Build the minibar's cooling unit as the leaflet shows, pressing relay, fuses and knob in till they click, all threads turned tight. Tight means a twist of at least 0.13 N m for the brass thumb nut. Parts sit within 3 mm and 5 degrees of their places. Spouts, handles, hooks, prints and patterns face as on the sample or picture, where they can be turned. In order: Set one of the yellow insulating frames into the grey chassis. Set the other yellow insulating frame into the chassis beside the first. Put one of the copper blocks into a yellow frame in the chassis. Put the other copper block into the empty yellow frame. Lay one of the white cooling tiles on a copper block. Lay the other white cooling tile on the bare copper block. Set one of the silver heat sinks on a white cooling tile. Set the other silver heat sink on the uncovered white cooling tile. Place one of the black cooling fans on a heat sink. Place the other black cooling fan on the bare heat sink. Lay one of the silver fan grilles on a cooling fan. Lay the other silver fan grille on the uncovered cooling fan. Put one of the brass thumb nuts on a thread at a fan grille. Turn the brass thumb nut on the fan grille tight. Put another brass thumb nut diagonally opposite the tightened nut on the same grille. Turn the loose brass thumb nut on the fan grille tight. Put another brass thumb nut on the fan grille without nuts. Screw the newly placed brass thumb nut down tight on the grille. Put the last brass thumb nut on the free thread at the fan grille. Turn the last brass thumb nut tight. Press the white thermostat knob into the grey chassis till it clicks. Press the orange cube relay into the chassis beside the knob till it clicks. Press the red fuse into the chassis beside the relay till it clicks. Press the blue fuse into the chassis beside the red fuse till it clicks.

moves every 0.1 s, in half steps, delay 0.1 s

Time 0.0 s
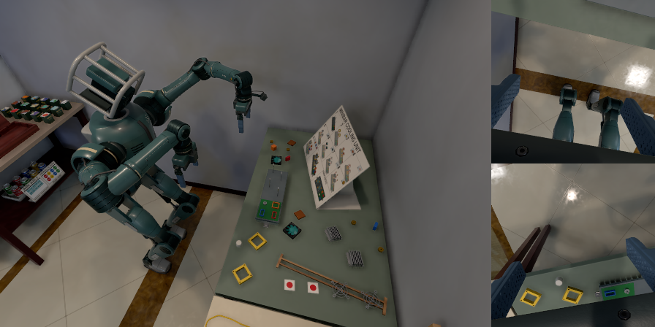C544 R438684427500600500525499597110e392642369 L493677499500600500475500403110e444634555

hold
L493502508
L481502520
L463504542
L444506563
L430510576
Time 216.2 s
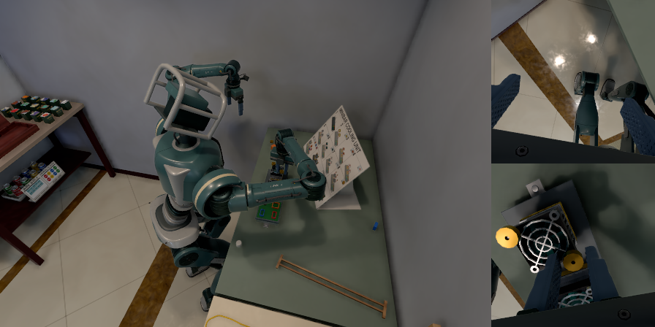C544 R536727471500600500595500468028e551670398 L480684543500600500552500414110e408646559

R500500500498394501500
R500500500500394500500
R500500500500394500500
R500500500500394500500
R500500500498394501500
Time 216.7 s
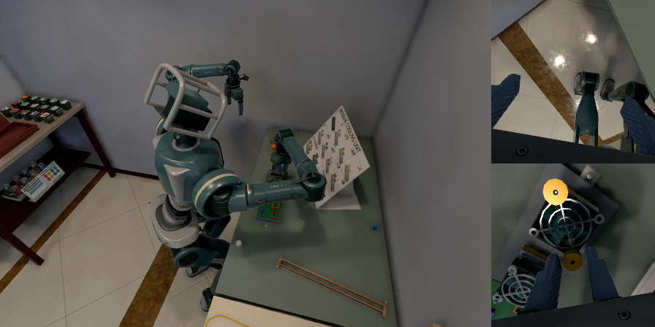C544 R536727471501600500580499560028e551671398 L480684543500600500552500414110e408646559

R500500500498394501500e500496500
R500500500501392502500
R500500500501392502500
R500500500500394500500
R500500500500394500500
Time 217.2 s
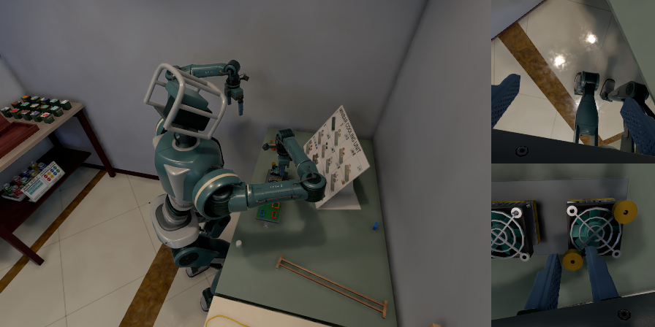C544 R536727471500600501495499600028e551671397 L480684543500600500552500414110e408645559

R500500500500394500500
R500502500500394500500
R500502500500394500500
R500500500499400498500
R500498500499436498500
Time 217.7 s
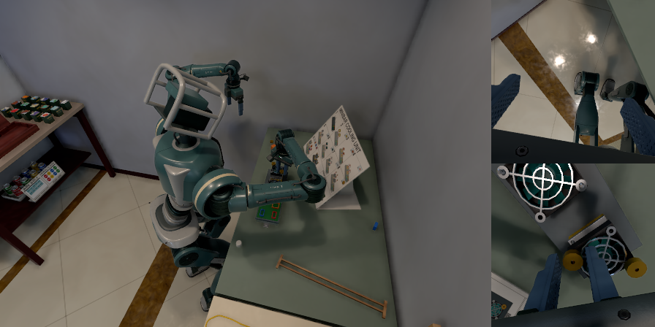C544 R536728471500600501415500553028e551672397 L480684543500600500552500414110e408646559

hold
R501500502500496500500
hold
R500500500
R500500500500508500472
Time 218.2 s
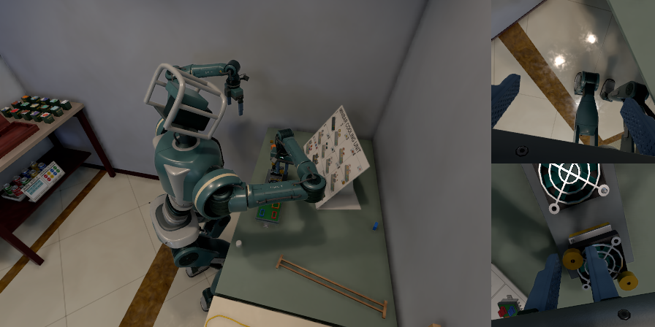C544 R536727471501600501406500535028e551672398 L480684543500600500552500414110e408646559

R500500500500544500500e500494500
R500500500500582500500
R500500500500602500500
R500500500500606500500
R498500501500606500500e500496500
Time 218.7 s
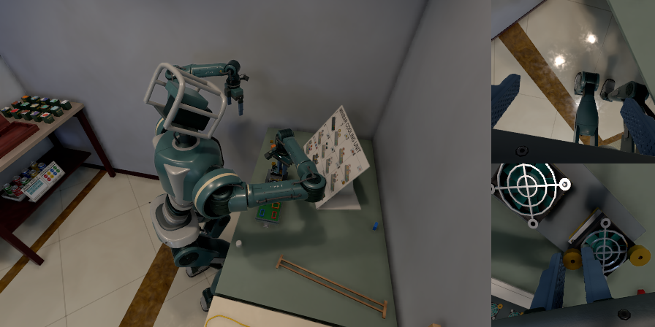C544 R536727471500600500442500582020e551672398 L480684543500600500552500414110e408645560

R498500501500606500500
R498500501502608499500
R498500501502606499500
R498500501502606499500e499494503
R499500503502606499500
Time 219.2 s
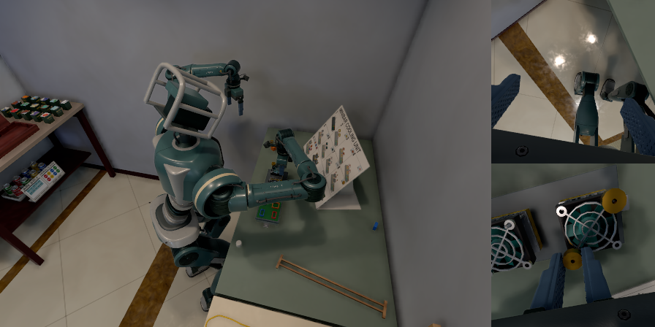C544 R536727471500600500535500594019e551672398 L480684543500600500552500414110e408645560

R499500503502606499500
R499500503502606499500
R499500503502606499500
R499500503502606499500e499492503
R500500504501606497500
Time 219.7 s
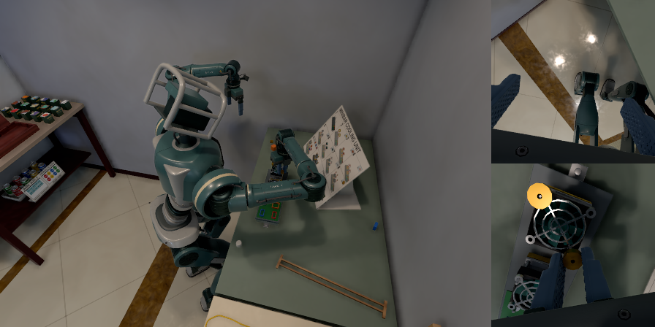C544 R536727471499600500597501525019e551671398 L480684543500600500552500414110e408645560

R500500504501608497500
R502500504501608497500
R502500504501606497500
R502500504501606497500
R502500504501606497500
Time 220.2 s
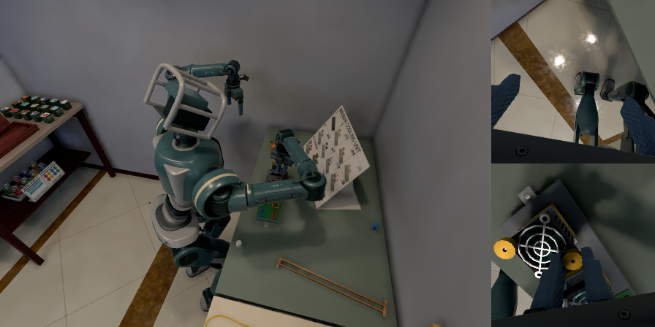C544 R536728471499600500575501434019e551670398 L480684543500600500552500414110e408645560

R502500504501608497500e499490503
R504500503501608497500
R504500503501606497500
R503500501499606498500
R503500501499606498500
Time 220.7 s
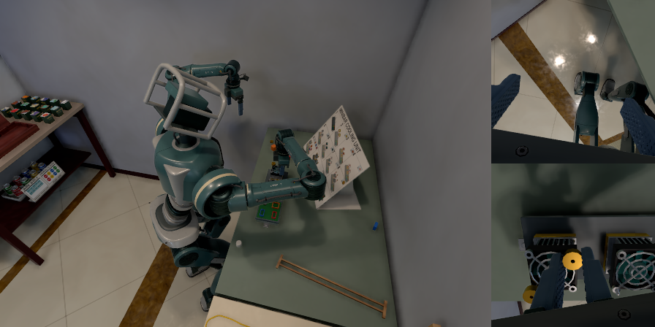C544 R536728471499600500488500401019e551669398 L480684543500600500552500414110e408645560

R503500501499608498500
R503500501499606498500
R503500501499592498510e499492503
R502500499499520498509
R502500499500442500500
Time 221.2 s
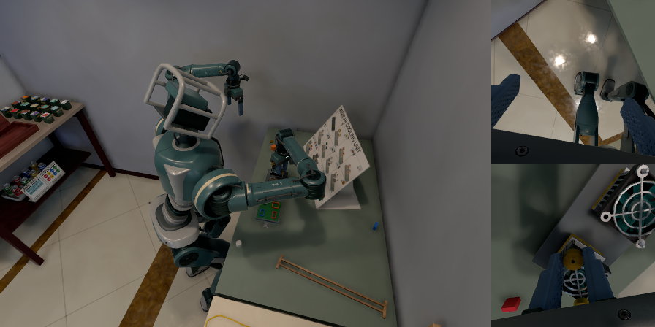C544 R536728471500600500416500445026e551668398 L480685543500600500552500414110e408645560

R500500500500402500500
R500500500500394500500
R500500500500394500500
R500500500500394500500
R500500500500394500500
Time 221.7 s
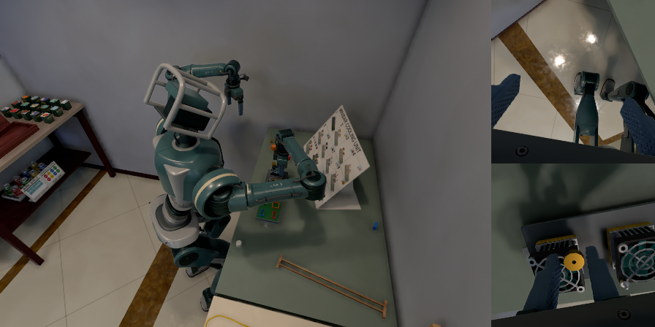C544 R536728471500600500489500401028e551669398 L480684543500600500552500414110e408645559

R500500500500392500500e499494503
R500500500500392500500
R500500500500394500500
R500500500500394500500
R500500500500394500500
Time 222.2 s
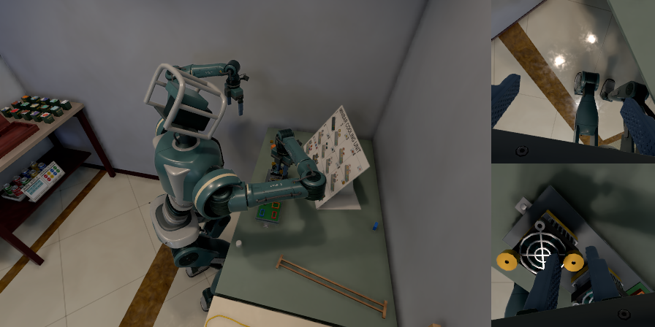C544 R536728471500600500576500435028e551669398 L480684543500600500552500414110e408646559

R500500500500394500500
R500500500500394500500
R500500500500394500500
R500500500498394501500
R500500500498394501500
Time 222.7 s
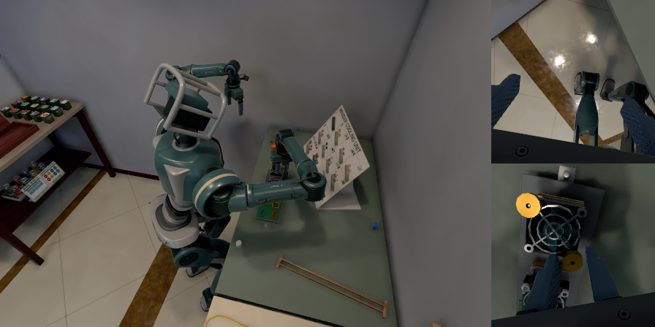C544 R536728471500600501597500526028e551671397 L480684543500600500552500414110e408646559

R500500500500394500500
R500500500500394500500
R500500500500394500500e500498500
R500500500500394500500
R500500500500394500500
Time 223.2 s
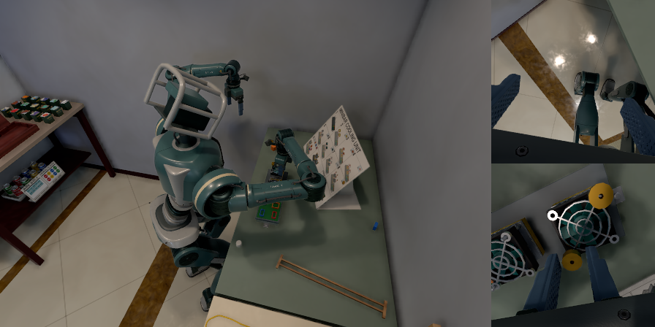C544 R536727471500600500533500594028e551671398 L480684543500600500552500414110e408645559

R500502500498394501500
R500500500498394501500
R500500500500394500500
R500500500500394500500
R500500500500392500500
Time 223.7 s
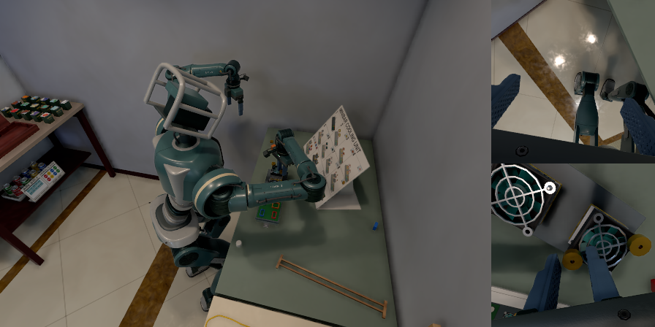C544 R536728471500600500441500581028e551672398 L480684543500600500552500414110e408645560

R500500500500400500500
R500500500500436500500
hold
hold
hold
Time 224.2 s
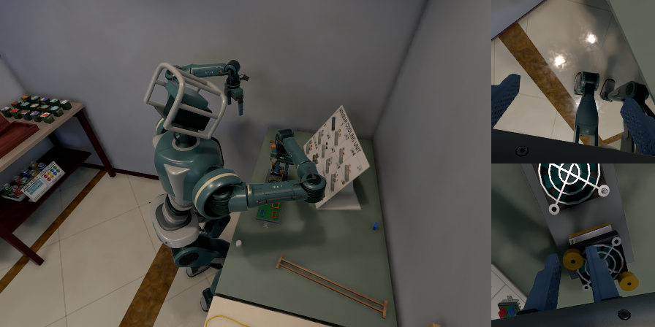C544 R536728471500600500407500536028e551673398 L480684543500600500552500414110e408645560

R500500500500546500472e499492503
R500500500500592500500
R500500500500612500500
R500500500500614500500
R500500500500616500500
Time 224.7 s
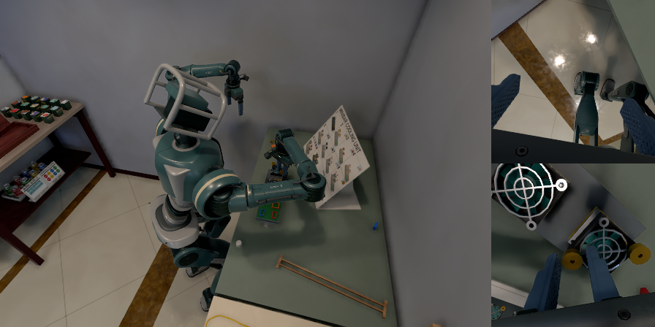C544 R536728471500600500446500584026e551672398 L480684543500600500552500414110e408646559

R500500500502616499500
R498500501502614499500e500496500
R498500501502614499500
R498500501502614499500
R499500503502616499500e499494503
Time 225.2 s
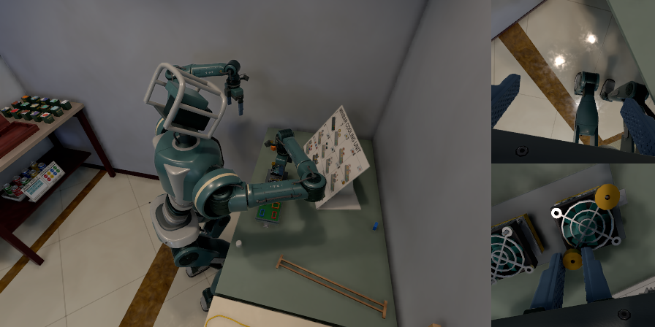C544 R536728471500600500545500589020e551671398 L480684543500600500552500414110e408645560

R499500503502616499500
R499500503502614499500
R499500503502614499500
R499500503501614497500
R502500504501614497500
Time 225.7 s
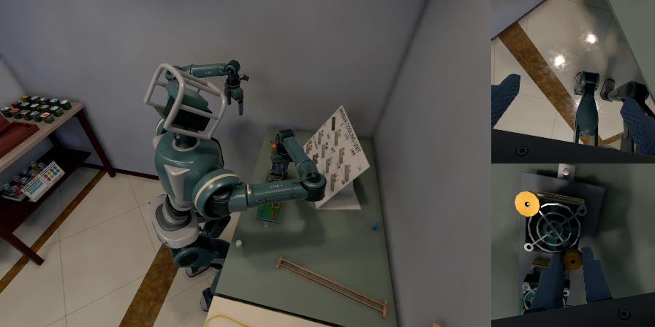C544 R536728471499600500600501505020e551671398 L480684543500600500552500414110e408646559

R502500504501614497500e500494500
R502500504501616497500
R502500504501616497500
R502500504501616497500
R502500504501614497500e499490503
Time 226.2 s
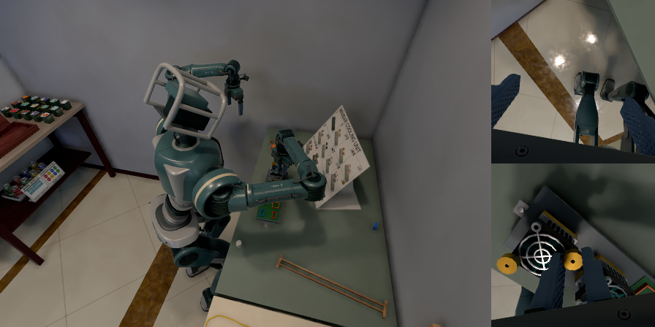C544 R536728471499600500554501416020e551670397 L480684543500600500552500414110e408645560

R504500503499614498500
R503500501499614498500
R503500501499614498500
R503500501499616498500
R503500501499616498500
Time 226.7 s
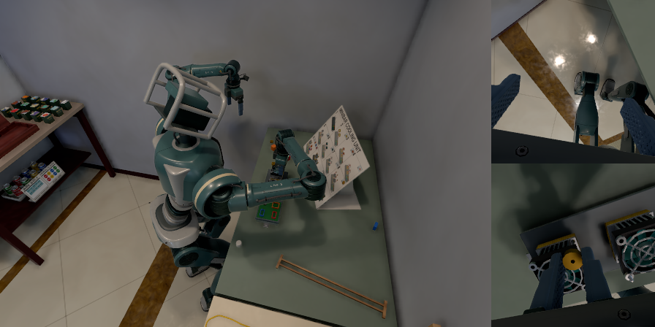C544 R536728471499600501455500411020e551669397 L480684543500600500552500414110e408645560

R503500501499600498510
R502500499499524498508e499492503
R502500499499444498500
R500500500498402501500
R500500500498394501500
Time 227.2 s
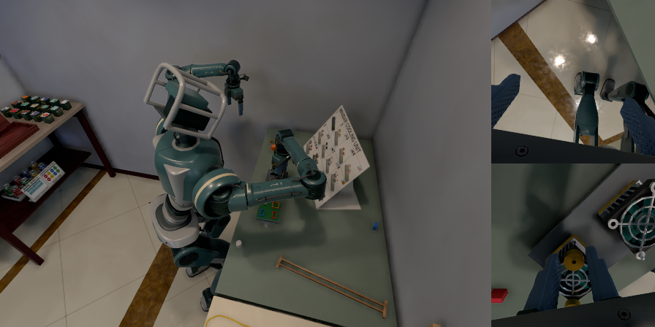C544 R536728471500600501436501423028e551668398 L480684543500600500552500414110e408645560

R500500500500394500500
R500500500500394500500
R500500500500394500500
R500500500500392500500
R500500500500394500500
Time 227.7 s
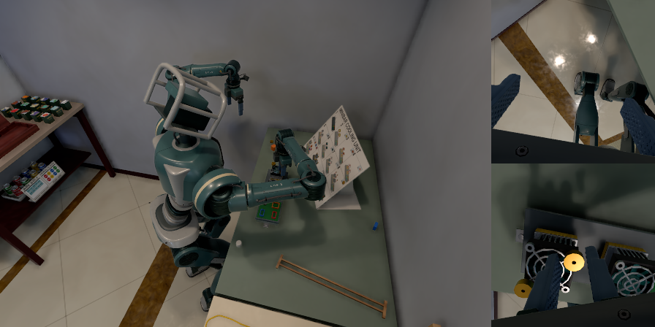C544 R536728471500600500528500404028e551670398 L480684543500600500552500414110e408645560

R500500500500394500500
R500500500500394500500
R500500500500394500500e499496503
R500500500498392501500
R500500500498394501500
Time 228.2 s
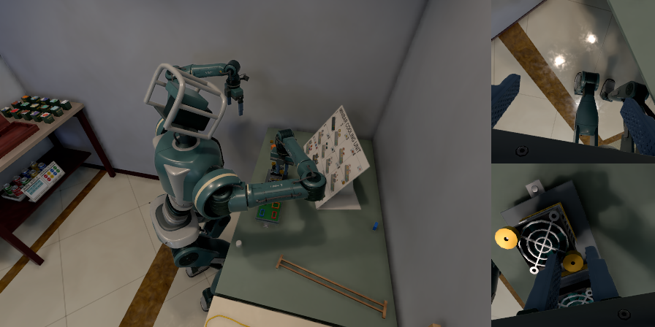C544 R536728471500600500595500469028e551670398 L480685543500600500552500414110e408646560

R500500500500394500500
R500500500500394500500
R500500500500394500500
R500500500500394500500
R500500500500394500500
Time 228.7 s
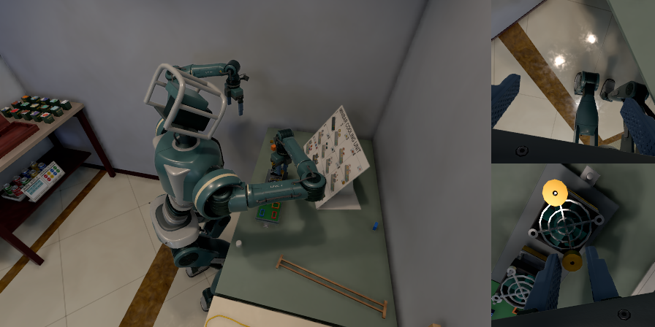C544 R536728471500600500580499561028e551671398 L480684543500600500552500414110e408646559

R500500500498392501500
R500500500498394501500e500496500
R500500500498394501500
R500500500500394500500
R500500500500394500500
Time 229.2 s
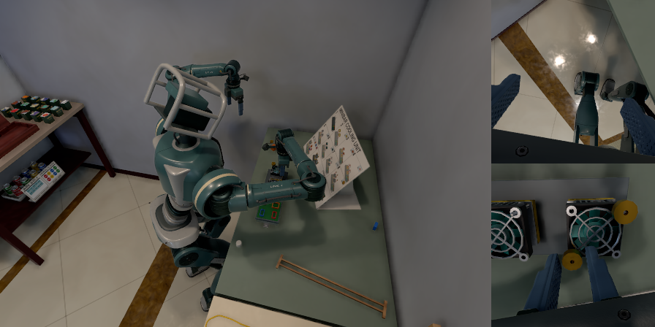C544 R536728471500600500495500600028e551671398 L480684543500600500552500414110e408646559

R500500500500394500500
R500500500498392501500
R500500500498394501500
R500500500500400500500
R500500500500436500500
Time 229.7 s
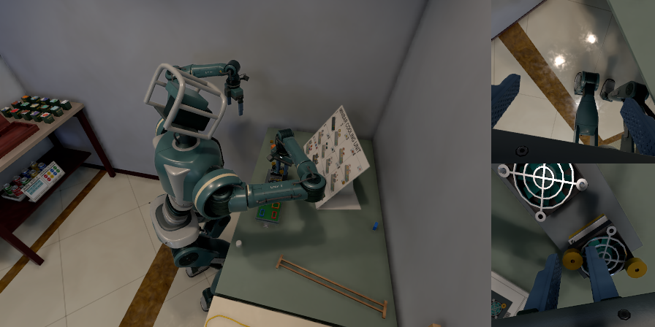C544 R536728471500600500415500553028e551672398 L480684543500600500552500414110e408646559

R500500500500476500500
hold
hold
R500500500500544500472
R500500500500586500500e500494500
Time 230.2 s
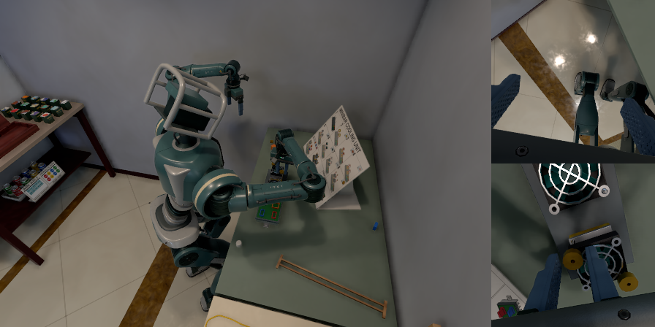C544 R536728471500600500407500538028e551672398 L480684543500600500552500414110e408646559

R500500500500606500500
R500500500500606500500
R500500500502606499500
R498500501502608499500
R498500501500608500500e500496500
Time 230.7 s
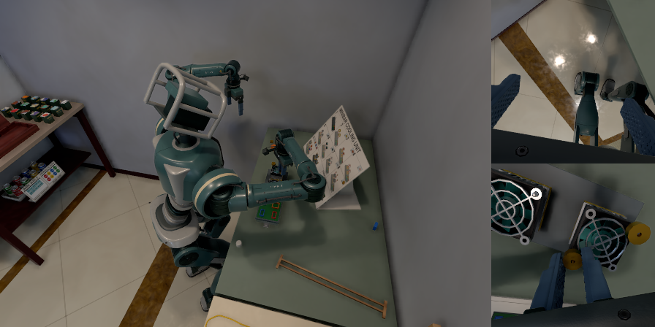C544 R536728471500600500477500597020e551672398 L480684543500600500552500414110e408645560

R498500501500606500500
R498500501502606499500
R499500503502606499500
R499500503502606499500e499492503
R499500503502606499500
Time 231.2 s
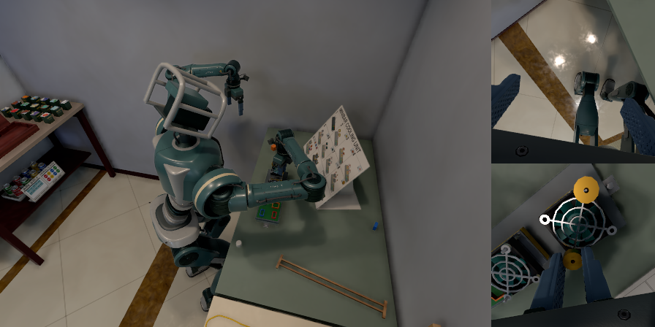C544 R536728471500600500567500574019e551672398 L480684543500600500552500414110e408645560

R499500503502606499500
R499500503502606499500
R499500503502608499500
R501500502502608499500
R502500504501606497500
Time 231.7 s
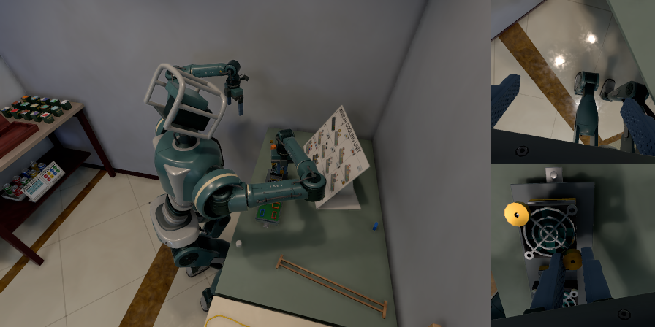C544 R536728471500600500599500486020e551671398 L480684543500600500552500414110e408645560

R502500504501606497500e499490503
R502500504501608497500
R502500504501608497500
R501500502501606497500
R501500502501606497500
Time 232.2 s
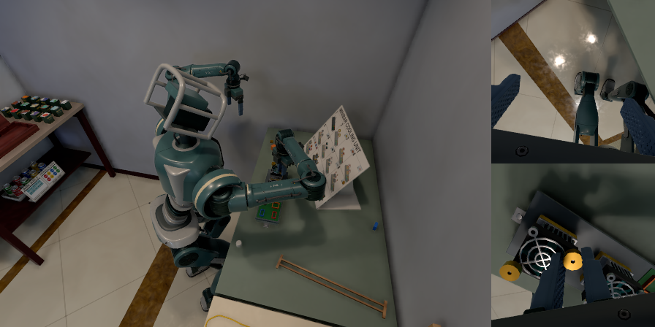C544 R536728471500600500545500410020e551670398 L480684543500600500552500414110e408646559

R503500501501608497500
R503500501500608500500
R503500501500606500500e499490503
R503500501500606500500
R503500501499608498500
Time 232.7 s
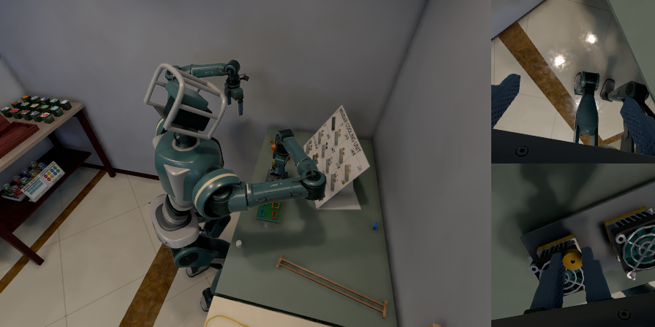C544 R536728471500600500452500412019e551669398 L480684543500600500552500414110e408645559

R503500501499594498510
R502500499500522500509
R502500499500442500500
R500500500500402500500
R500500500500394500500
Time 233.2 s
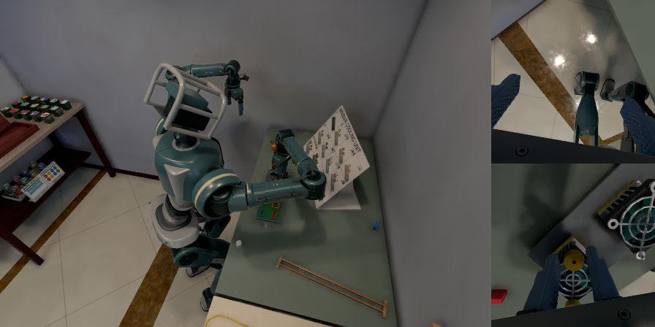C544 R536728471500600500436500423028e551669398 L480684543500600500552500414110e408645560

R500500500500394500500
R500500500500392500500
R500500500500394500500
R500500500500394500500e500498500
R500500500500394500500
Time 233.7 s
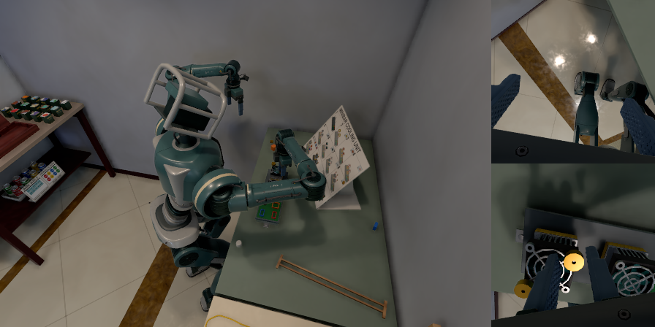C544 R536728471500600500527500404028e551670398 L480684543500600500552500414110e408645560

R500500500500394500500
R500502500500392500500
R500500500500394500500
R500500500500394500500
R500500500500394500500
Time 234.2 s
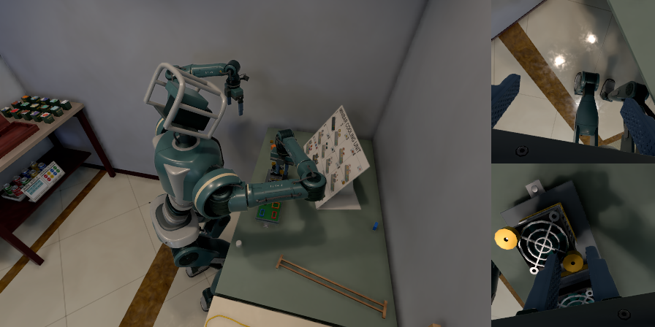C544 R536728471500600500595500468028e551670398 L480684543500600500552500414110e408645560

R500500500498394501500
R500500500498394501500
R498500501500394500500
R500500500500394500500e500498500
R500500500500394500500
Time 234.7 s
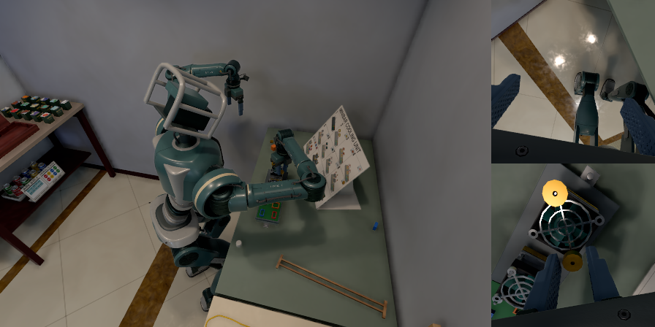C544 R536728471500600500580500561028e551671398 L480684543500600500552500414110e408645560

R500500500500394500500
R500500500500394500500
R500500500498394501500
R500500500498394501500
R500500500500392500500
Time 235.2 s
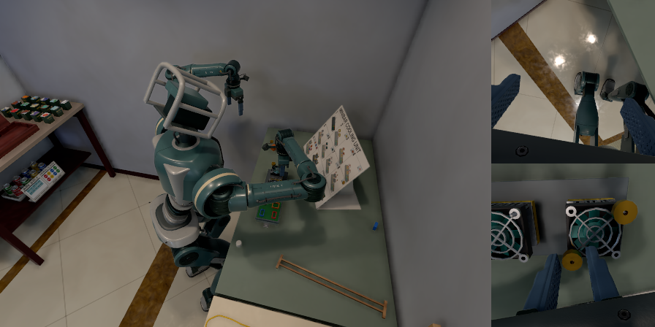C544 R536728471500600500496500600028e551672398 L480684543500600500552500414110e408645560

R500500500500392500500
R500500500500394500500
R500500500498394501500
R500500500498400501500
R500500500500436500500
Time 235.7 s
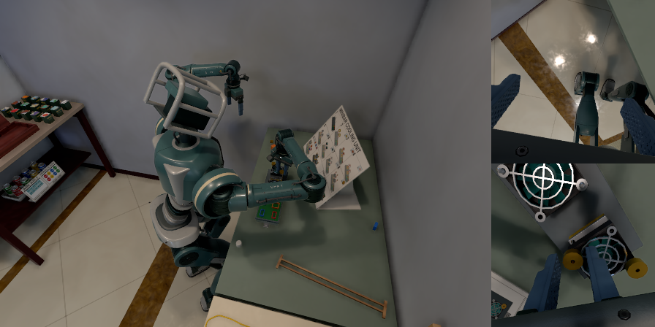C544 R536728471500600500415500553028e551672398 L480684543500600500552500414110e408645560

hold
hold
hold
R500500500500546500472e499494503
R500500500500592500500
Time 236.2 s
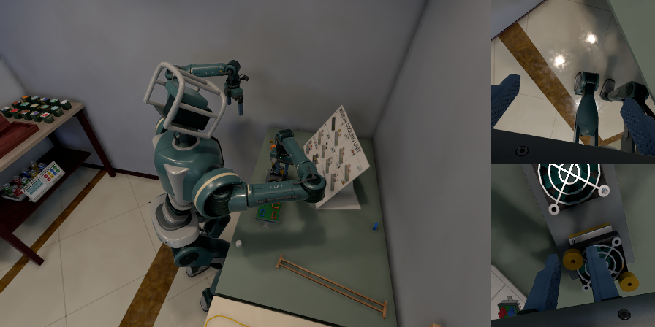C544 R536728471500600500408500539028e551673398 L480684543500600500552500414110e408645560

R500500500500614500500
R500500500500614500500
R500500500500614500500e500496500
R498500501502616499500
R498500501502616499500
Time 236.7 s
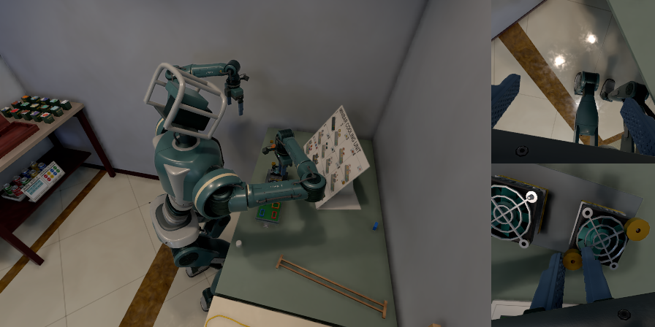C544 R536728471500600500485500599020e551672398 L480684543500600500552500414110e408645560

R498500501502614499500
R498500501502614499500e499494503
R499500503502616499500
R499500503502616499500
R499500503502616499500
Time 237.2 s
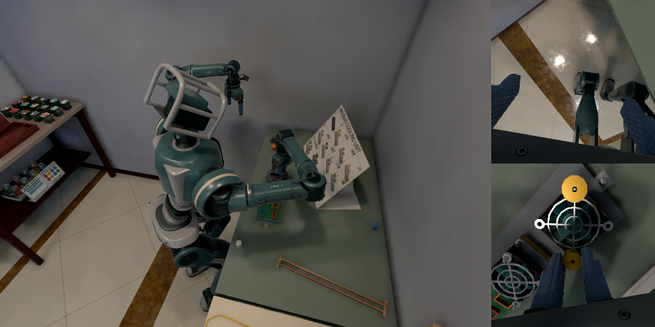C544 R536728471500600500578500563019e551671398 L480684543500600500552500414110e408646560

R499500503502614499500
R499500503501614497500
R501500502501614497500e499492503
R501500502501616497500
R502500504501616497500
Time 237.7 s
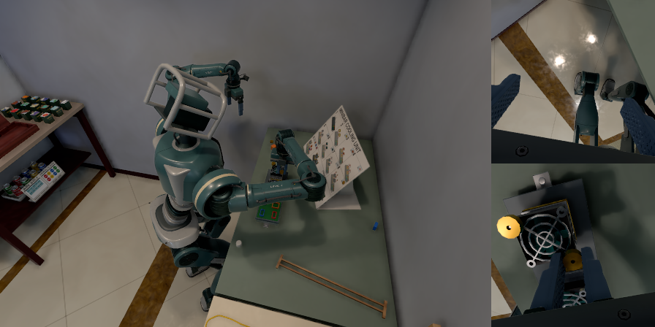C544 R536728471499600500594501465019e551671398 L480684543500600500552500414110e408646559

R502500504501610497500
R502500504501584497500
R501500502501556497500
R501500502499542498500
R503500501499540498500
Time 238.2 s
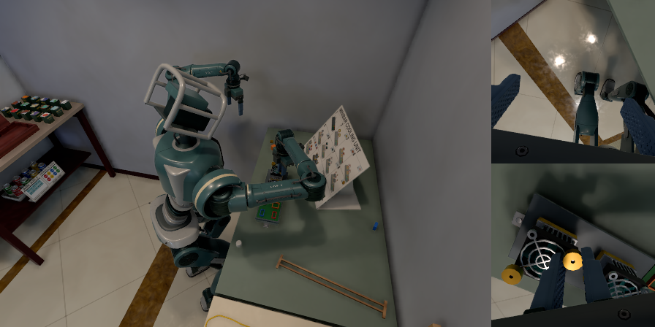C544 R536728471500600500544500410019e551670397 L480684543500600500552500414110e408646559

R503500501500540500500
R503500501500540500500e499490503
R503500501499540498500
R503500501499540498500
R503500501499540498500
